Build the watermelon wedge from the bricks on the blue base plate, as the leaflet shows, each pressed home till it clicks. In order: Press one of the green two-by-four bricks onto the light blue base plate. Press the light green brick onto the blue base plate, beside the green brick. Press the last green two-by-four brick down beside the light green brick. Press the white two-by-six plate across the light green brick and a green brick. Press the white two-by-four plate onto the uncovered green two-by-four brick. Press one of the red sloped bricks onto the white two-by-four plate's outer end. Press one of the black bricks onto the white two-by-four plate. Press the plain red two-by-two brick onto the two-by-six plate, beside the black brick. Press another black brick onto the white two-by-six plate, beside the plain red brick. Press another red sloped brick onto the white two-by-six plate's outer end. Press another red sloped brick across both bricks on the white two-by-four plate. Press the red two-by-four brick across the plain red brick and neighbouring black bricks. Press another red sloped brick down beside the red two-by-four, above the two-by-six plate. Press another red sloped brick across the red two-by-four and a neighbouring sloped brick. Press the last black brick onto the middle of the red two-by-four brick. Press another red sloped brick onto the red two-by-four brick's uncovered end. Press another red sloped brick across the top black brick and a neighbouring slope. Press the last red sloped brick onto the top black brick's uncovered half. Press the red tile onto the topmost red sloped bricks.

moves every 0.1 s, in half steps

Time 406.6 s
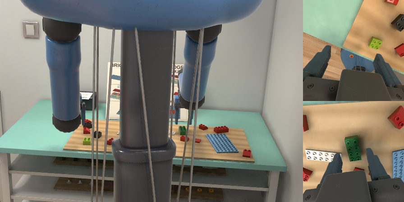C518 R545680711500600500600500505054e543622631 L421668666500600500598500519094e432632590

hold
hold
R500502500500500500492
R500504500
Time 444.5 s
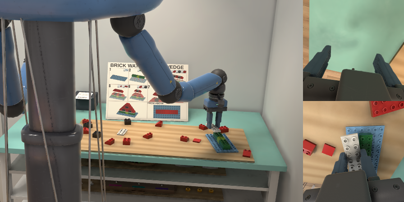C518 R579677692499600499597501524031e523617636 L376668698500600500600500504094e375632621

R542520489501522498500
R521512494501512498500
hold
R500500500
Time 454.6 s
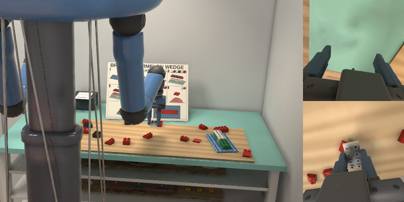C518 R513675693499600500599501488031e489634618 L376668698500600500600500504094e375632621

R614498464498488499500
R615500466498490499500
R614500467500490497500
R614500467500490497500
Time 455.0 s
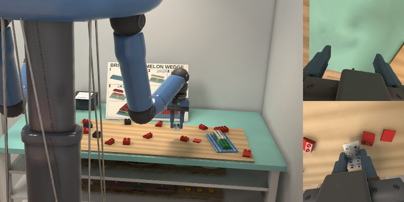C518 R538675685499600500600500497031e496633619 L376668698500600500600500504094e375632621

R614500467500490500500
R614500467500488500500
R615500466500488497500
R615506466500490497500
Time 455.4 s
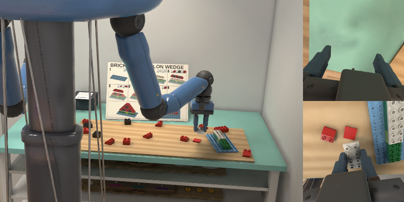C518 R564675678499600500600501505031e507630621 L376668698500600500600500504094e375632621

R611512467498490499500
R597514471498490499500
R582514476501492498500
R560514483501494498500
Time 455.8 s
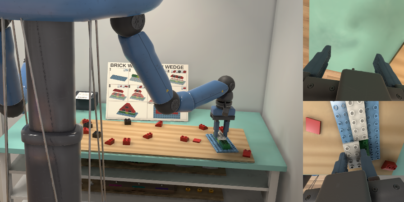C518 R584679672499600500599501512031e519625624 L376668698500600500600500504094e375632621

R542512489
R522506493
hold
hold
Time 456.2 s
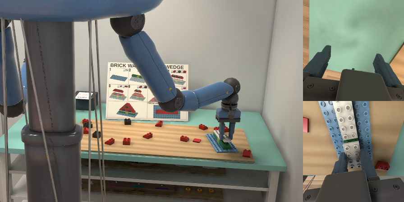C518 R588680670500600500599500513031e523623624 L376668698500600500600500504094e375632621

R499500502
hold
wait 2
R500502500
R500508500
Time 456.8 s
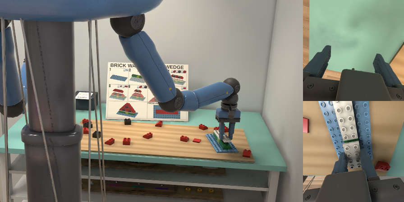C518 R588680671500600500599500513031e523623624 L376668698500600500600500504094e375632621

R500510500
R500510500
R500508500
R500506500
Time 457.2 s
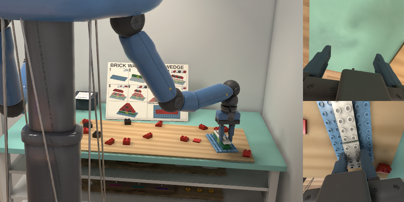C518 R588683671500600500599500513031e523623624 L376668698500600500600500504094e375632621

hold
R499500502
R499504502
R500508500
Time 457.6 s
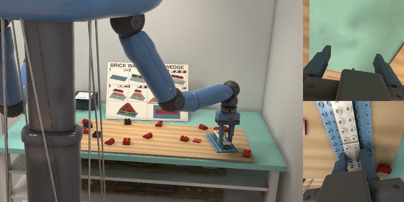C518 R588683671500600500599500513031e523622624 L376668698500600500600500504094e375632621

R500514500
R500520500
R500528500
R500534500
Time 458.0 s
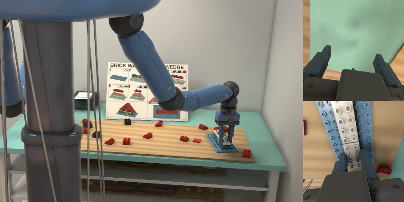C518 R588684671500600500599500513031e523622625 L376668698500600500600500504094e375632621

hold
hold
R500522500
R500514500
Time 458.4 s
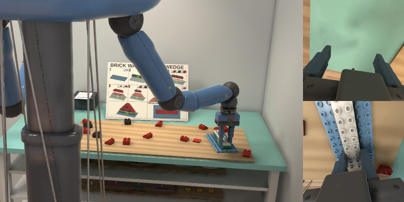C518 R588684671500600500599500513031e524622625 L376668698500600500600500504094e375632621

R500508500
R500504500
R500502500
R498502499
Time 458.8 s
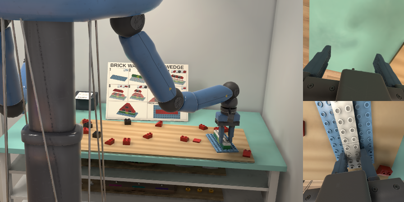C518 R588684671500600500599500513031e523623624 L376668698500600500600500504094e375632622

hold
hold
R498502499499500502523
hold
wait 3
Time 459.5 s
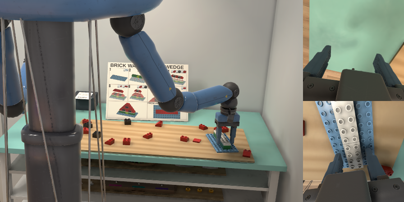C518 R588685671500600499599500513054e523623624 L376668698500600500600500504094e375632621

hold
hold
hold
R500486500
R500474500
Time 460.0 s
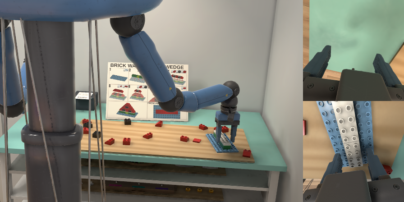C518 R588683671500600499599500513054e523622624 L376668698500600500600500504094e375632621

R503470497
R507472492500504500500
R519472485500512500500
R531474474500520500500
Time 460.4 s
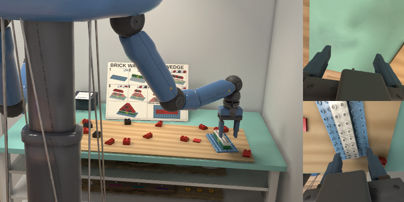C518 R591676668500600499600500506054e524622624 L376668698500600500600500504094e375632621

R546490460500528500500
R555508450500536500500
R558514450500538500500
R555514453500534500500
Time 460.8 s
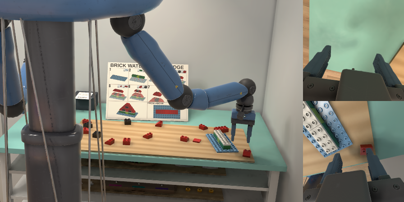C518 R603678658499600500598501480054e531619621 L376668698500600500600500504094e375632621

R543514463500526500500
R529512473500520500500
R515506486
R503502497500502497500
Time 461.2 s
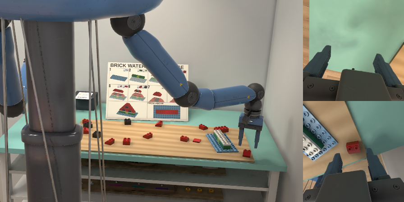C518 R608680653499600500595501468054e536616620 L376668698500600500600500504094e375632621

hold
R500500500500500500500
hold
hold
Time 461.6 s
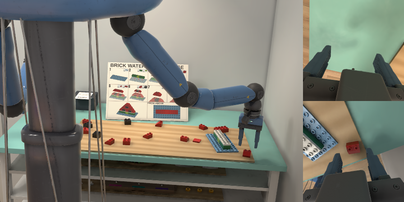C518 R608680653500600500595500468054e536616620 L376668698500600500600500504094e375632621

R500506500
R498514499
R498520499
R500526500
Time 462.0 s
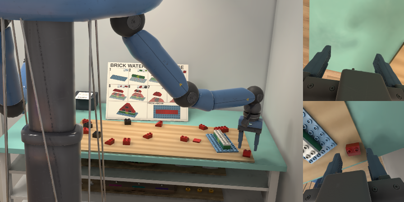C518 R608684653499600500595500468054e536616620 L376668698500600500600500504094e375632621

R500528500
R500526500
R500520500
R500512500
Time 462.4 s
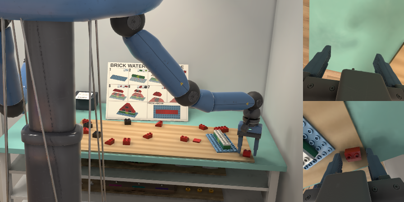C518 R608689653500600500595500468054e537615620 L376668698500600500600500504094e375632621

hold
hold
R498500499500500500460
R498500499500500500460
R500500500500500500460
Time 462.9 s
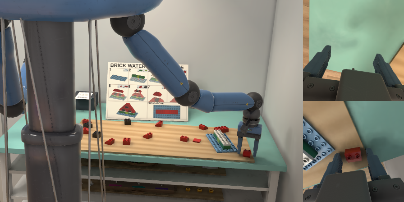C518 R608689653500600500595500468050e537615620 L376668698500600500600500504094e375632621

R500500500500500500460
R500498500500500500465
hold
hold
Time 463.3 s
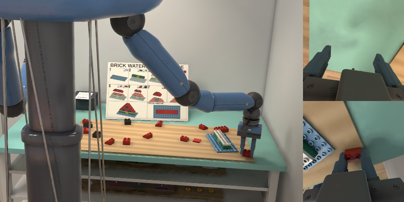C518 R608689653500600500595500468030e537615620 L376668698500600500600500504094e375632621

hold
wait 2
R500486500
R499470502500498500500
R489460506500492500500
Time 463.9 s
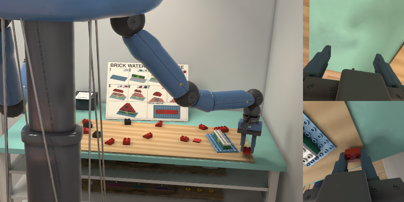C518 R608685653500600500595500470030e536615620 L376668698500600500600500504094e375632621

R475456516500484500500
R459460528500474500500
R447466539500466500500
R440478541499462502500
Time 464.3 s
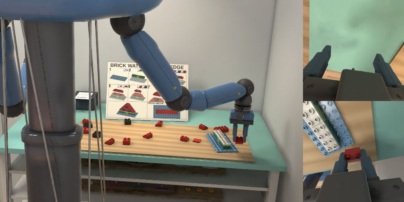C518 R598677660500600500600500491030e529620621 L376668698500600500600500504094e375632621

R443492540499462502500
R453502536500470500500
R465506525502478501500
R481504513502488501500
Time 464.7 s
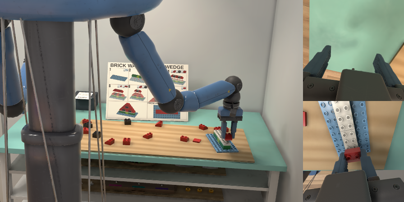C518 R589677667500600500599500512030e523623622 L376668698500600500600500504094e375632621

R495502503500496500500
hold
hold
R500498500
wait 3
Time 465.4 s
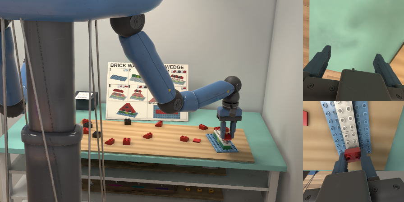C518 R588677667500600500599500512030e522624622 L376668698500600500600500504094e375632621

R500504500
R498508499
R498510499
R500510500
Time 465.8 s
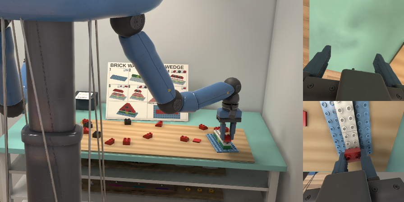C518 R588679667500600499599500512030e522624622 L376668698500600500600500504094e375632621

R500508500
R500506500
R500506500
R500508500
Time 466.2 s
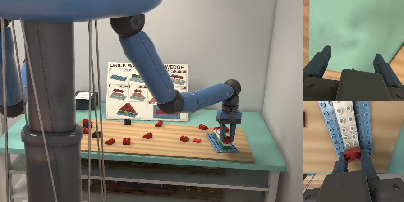C518 R588681667500600500599500512030e522624622 L376668698500600500600500504094e375632621

R500510500
R500514500
R500520500
R500522500
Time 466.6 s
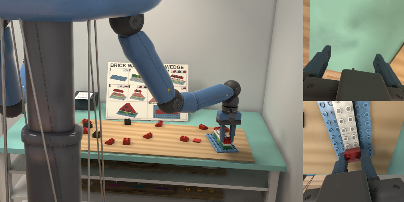C518 R588682667500600500599500512030e522623622 L376668698500600500600500504094e375632621

hold
hold
R498514499
R498510499
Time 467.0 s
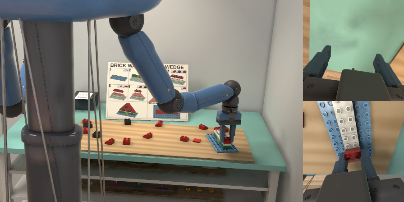C518 R588682667500600500599500512030e522623622 L376668698500600500600500504094e375632621

R500504500
R500502500
R498500499
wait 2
R500500500500500500523
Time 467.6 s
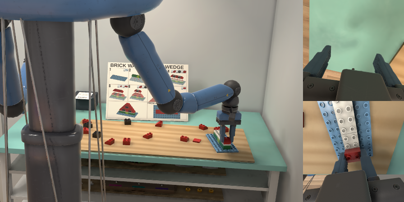C518 R588682667500600500599500512030e522624622 L376668698500600500600500504094e375632622

hold
hold
hold
hold
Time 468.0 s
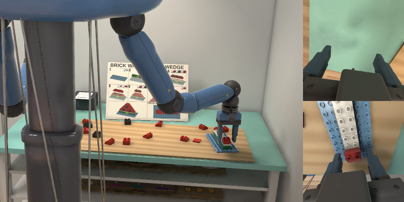C518 R588682667500600500599500512053e522624622 L376668698500600500600500504094e375632621

hold
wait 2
R500488500
R500474500
R500470500
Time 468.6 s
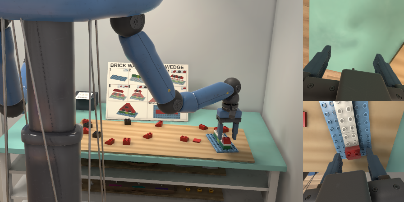C518 R588678667500600500599500512053e522624622 L376668698500600500600500504094e375632621

R496470499
R482470505499498502500
R465474512499496502500
R444484518500492500500
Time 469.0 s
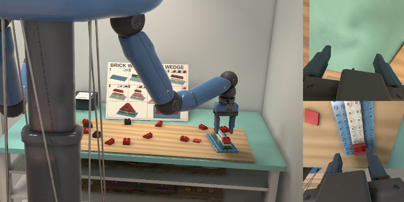C518 R583672669500600499599500515053e520625622 L376668698500600500600500504094e375632621

R425496522500490500500
R405500529500488500500
R392500535502484501500
R385500537500484503500
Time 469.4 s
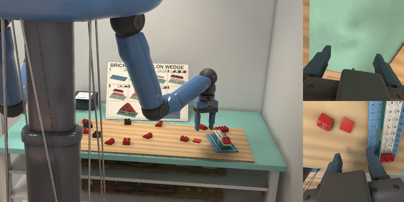C518 R561672676500600500597500525053e508630620 L376668698500600500600500504094e375632621

R383500539499484502500
R383500539500484500500
R385500537502484501500
R385500537500484503500
